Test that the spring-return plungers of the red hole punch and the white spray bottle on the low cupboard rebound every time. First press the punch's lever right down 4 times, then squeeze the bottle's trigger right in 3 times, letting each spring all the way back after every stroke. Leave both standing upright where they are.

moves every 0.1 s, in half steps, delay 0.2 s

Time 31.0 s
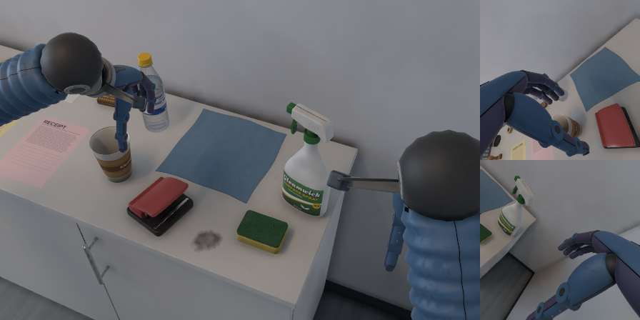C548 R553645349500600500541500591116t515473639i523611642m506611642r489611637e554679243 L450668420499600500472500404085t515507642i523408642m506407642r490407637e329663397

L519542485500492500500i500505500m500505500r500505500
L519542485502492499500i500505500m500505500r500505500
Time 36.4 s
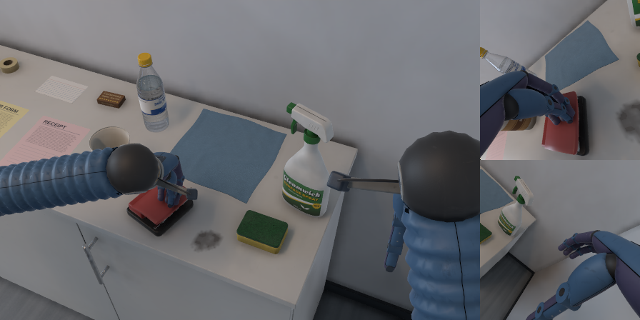C548 R553645349500600500541500591116t515473639i523611642m506611642r489611637e554679243 L461713413501600500484501401000t514461643i523458640m506456641r490454638e334682383

L494480501t504471494i496512494m500508497
R497496499 L494460501t503477496i497510495m500507497
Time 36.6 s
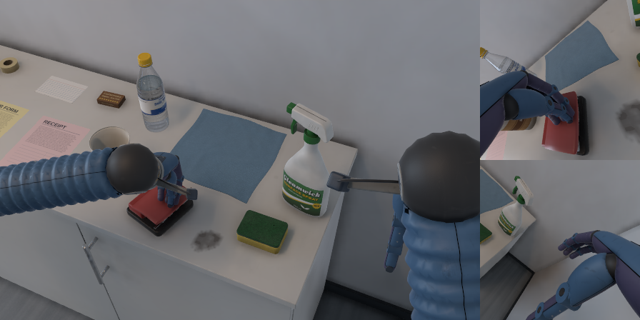C548 R553645349500600500541500591116t515473639i523611642m506611642r489611637e554679243 L461713412500600500484500401000t513461643i523457641m506455642r490454638e334682384

L496456500t503484498i498507497m500506497
L497472497t504480497i498510495m500507496
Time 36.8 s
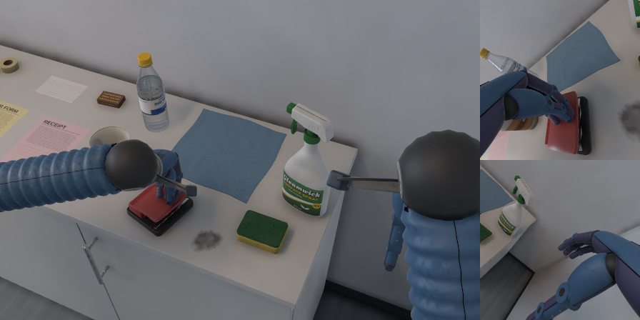C548 R553645350500600500541500591116t515473639i523611642m506611642r489611637e554679243 L460709413500600500484500401000t513460643i521456641m506454642r490454638e334681385

R497496497 L498494496t503483498i498509496m499506497
L499520498t503479496i497510494m499507496
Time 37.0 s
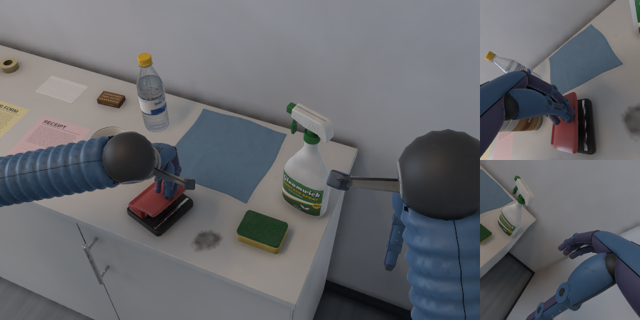C548 R553645349500600500541500591116t515473639i523611642m506611642r489611637e554679243 L460706413500600500484500401000t514461643i523456642m506454642r490454638e335680386

L498538501t503475495i497513493m499508496
L496548500t504475494e495510489
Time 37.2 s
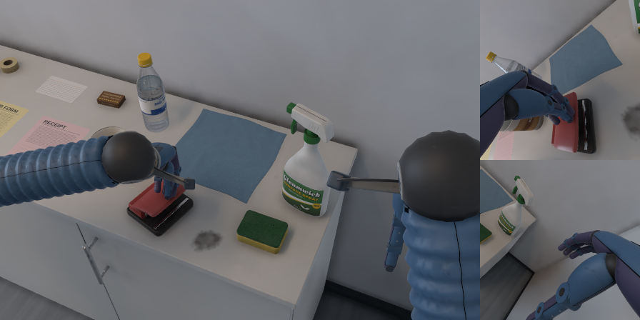C548 R553645349500600500541500591116t515473639i523611642m506611642r489611637e554679243 L461708413500600500484500401000t513460643i523456642m505454642r490454638e335681385

L496546500t504480496i497509495
L496532500t502494500i498502500m501503499
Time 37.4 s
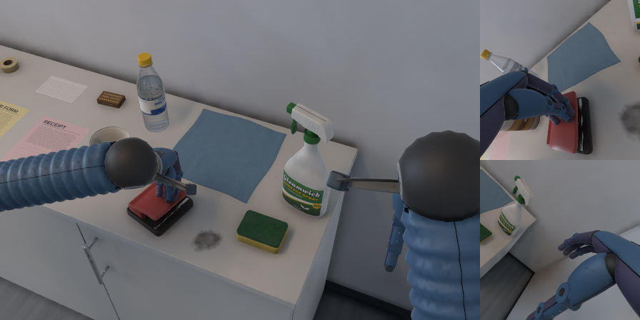C548 R553645349500600500541500591116t515473639i523611642m506611642r489611637e554679243 L461712412500600500484500401000t514459643i524458641m505454642r490454638e334682384

L494518501t502500500i499498501m501501500
L494500501t502492500i499502500m501503500
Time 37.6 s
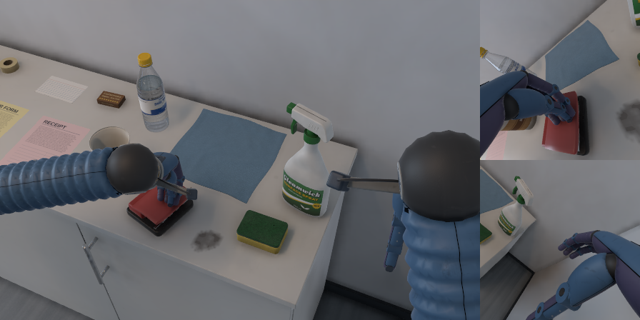C548 R553645349500600500541500591116t515473639i523611642m506611642r489611637e554679243 L461713413501600500484501401000t513460643i523459640m505455641r490454638e334682384

L494478501t503482497i498506497m500505498
L496460500t503482498
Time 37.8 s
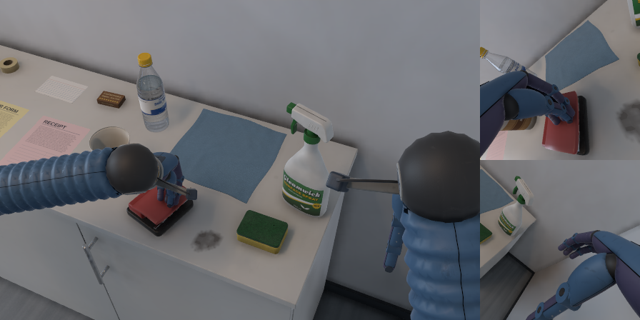C548 R553645349500600500541500591116t515473639i523611642m506611642r489611637e554679243 L461713413500600500484500401000t514462643i523457641m506455642r490454638e334682384

L497456499t503486498i498505497
L499472498t502492499i498503498m500504498
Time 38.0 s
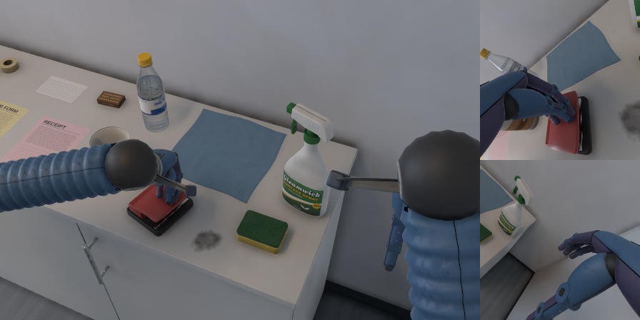C548 R553645350500600500541500591116t515473639i523611642m506611642r489611637e554679243 L460709413500600500484500401000t514460643i523457641m506454642r490454638e334681385

L499494498t502490499i498505498m500505498
L497520497t502487498i498507497m500506497e499502498
